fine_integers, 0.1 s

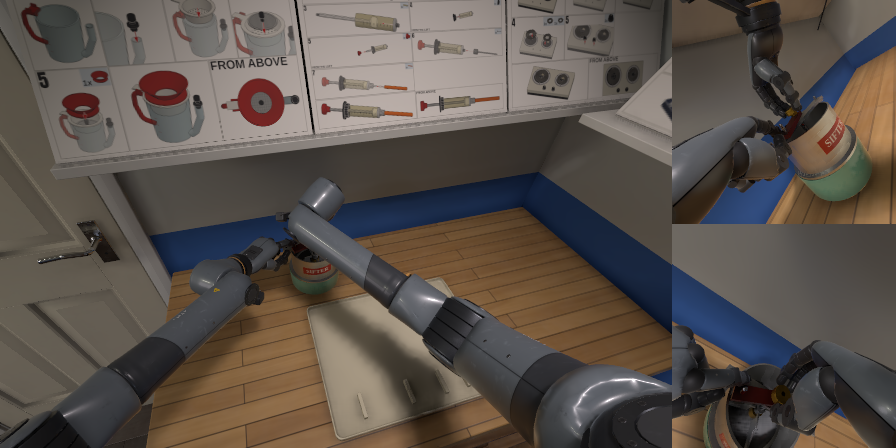R 740 -174 173, 0 1 -100, 98 -20 0, 25, tips 16 27 123, 26 69 124, 6 68 124, -13 41 63. L 722 -72 119, 32 -34 -89, -61 64 -47, 0, tips 35 -77 94, 30 -110 120, 6 -40 65, -13 -37 60. Base. Camera 146 -28 744, 71 -25 -66, -33 -94 0
74049,-17357,17302,-24284,-19787,-135,2457,1631,2722,12313,2552,6881,12412,560,6777,12421,-1321,4058,6305,72174,-7169,11902,-10777,26804,-6623,0,3500,-7708,9412,2955,-11022,12035,560,-4044,6455,-1299,-3726,5954,0,0,0

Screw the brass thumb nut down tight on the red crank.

74262,-17472,17309,-19354,-24698,-161,2199,1631,3122,12313,2552,6581,12412,560,6377,12421,-1321,4058,6705,72179,-6959,10907,-10863,26978,-6191,0,3534,-7735,9450,2856,-9531,12531,560,-4020,6459,-1278,-3749,5976,-1,-2,5
